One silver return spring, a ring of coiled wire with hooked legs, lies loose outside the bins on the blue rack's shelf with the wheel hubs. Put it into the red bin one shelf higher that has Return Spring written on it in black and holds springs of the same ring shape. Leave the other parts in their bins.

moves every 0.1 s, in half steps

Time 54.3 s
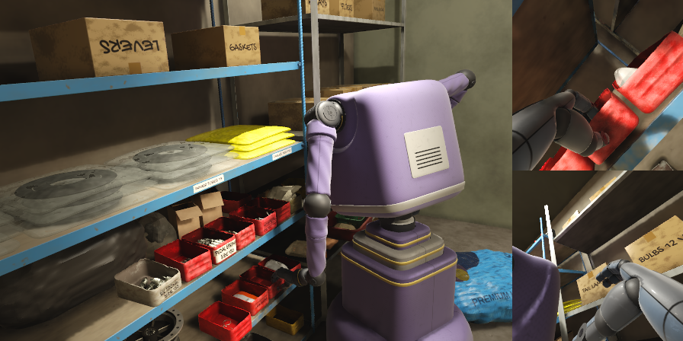C515 R650577698421505439450437560083t517489604i526592607m507592607e732532698 L506712594450583525562555444001t517471606i526454607m507454607e543616559

hold
L500498498
hold
Lt501495499i500503499m500502499
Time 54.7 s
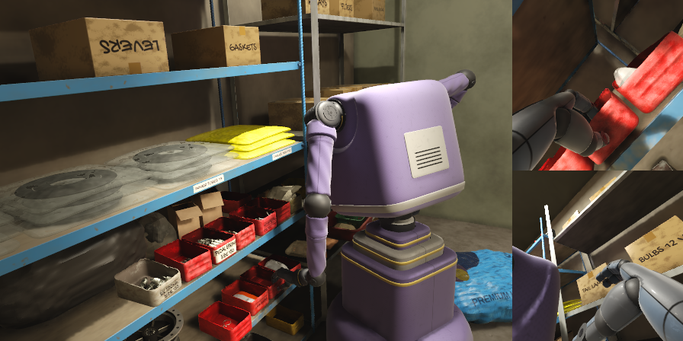C515 R650577698421505439450437560083t517489604i526592607m507592607e732532698 L506712594450583525562555444001t517471606i526454607m507454607e543617559

Lt500498500i500501500m500501500
Lt500501500i500499500m500499500
Lt500503500i500497500m500497500
Lt500505499i500495499m500495499
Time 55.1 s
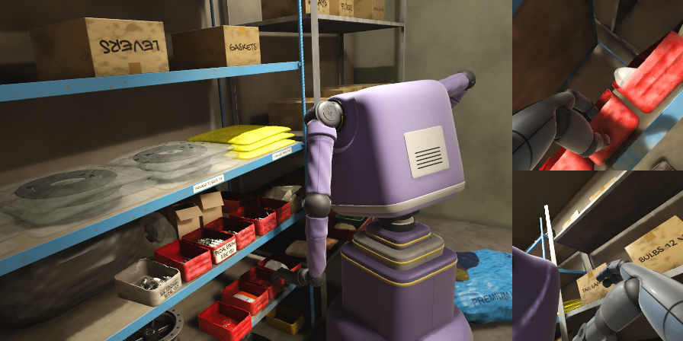C515 R650577698421505439450437560083t517489604i526592607m507592607e732532698 L506712594449583525562555444006t517473606i526452607m507452607e543616559

Lt500516499i500482499m500482499
Lt500518500i500478500m500479500
Lt500513500i500483500m500483500
hold
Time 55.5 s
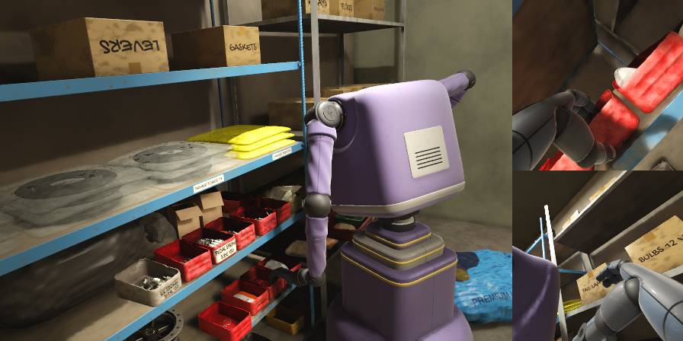C515 R650577698421505439450437560083t517489604i526592607m507592607e732532698 L506712594449583525562555444043t517490606i526431607m507431607e543616559

hold
hold
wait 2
L500488500500500498500
L500476498497500497500
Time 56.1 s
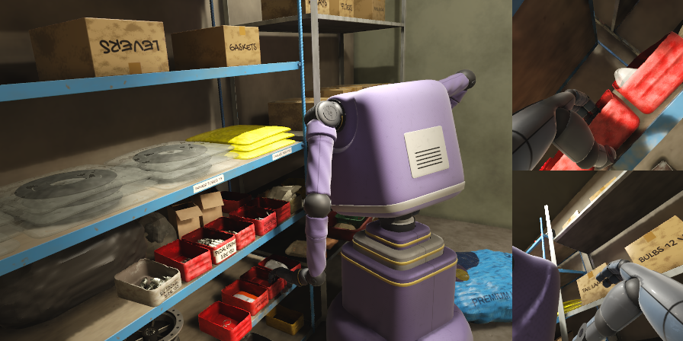C515 R650577698421505439450437560083t517489604i526592607m507592607e732532698 L506712594450583525562555444046t517491606i526429607m507429607e542616557

L505460495497500495500e497462445
L510448491494500493500
L522436480493500489500
L532432472493500487500
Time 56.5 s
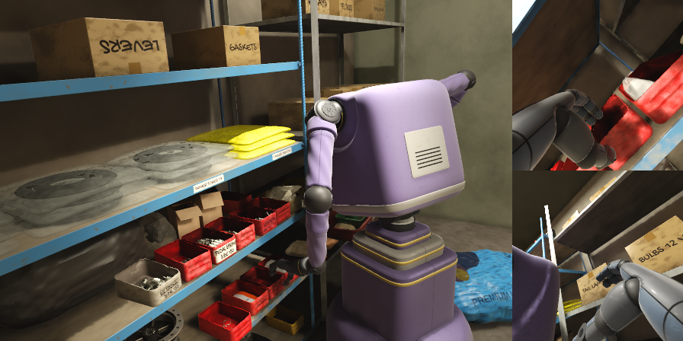C515 R650577698421505439450437560083t517489604i526592607m507592607e732532697 L508702592453586521565549442046t517491606i526429607m507429607e541604543

L541440465490498486500
L542452463492498485500
L539466466495498489500
L534476471496498491500
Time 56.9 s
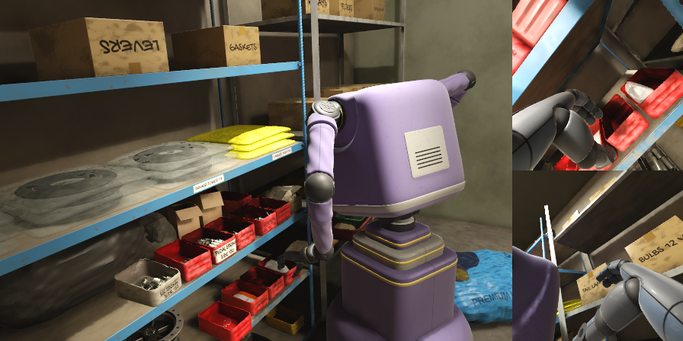C515 R650577698421505439450437560083t517489604i526592607m507592607e732532698 L517690584463592514571538440046t517491606i526429607m507429607e541592532

L525482477496498493500
L517488484497500497500
hold
L503498497
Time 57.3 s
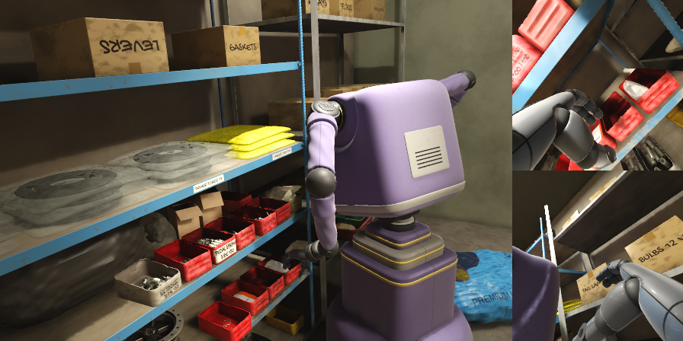C515 R650577698421505439450437560083t517489604i526592607m507592607e732532698 L522687580467594511573533440046t517491606i526429607m507429607e542588530

hold
hold
hold
hold
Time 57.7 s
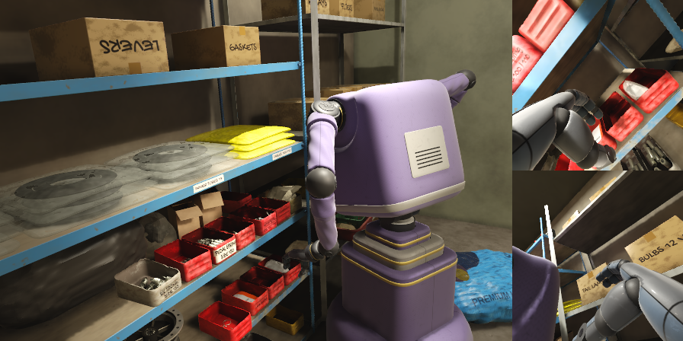C515 R650577698421505439450437560083t517489604i526592607m507592607e732532698 L522687580467594511573533440046t517491606i526429607m507429607e542588530

hold
hold
hold
hold
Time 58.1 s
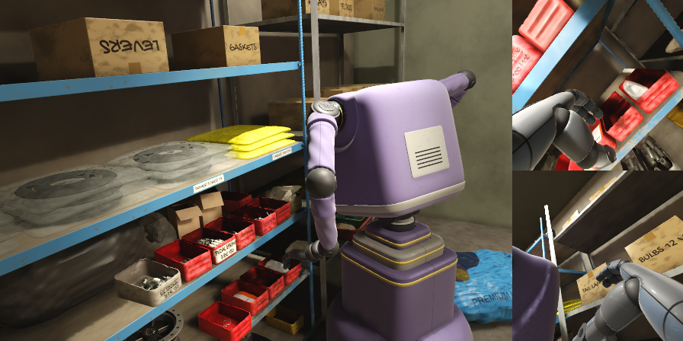C515 R650577698421505439450437560083t517489604i526592607m507592607e732532698 L522687580467594511573533440046t517491606i526429607m507429607e542588530

done
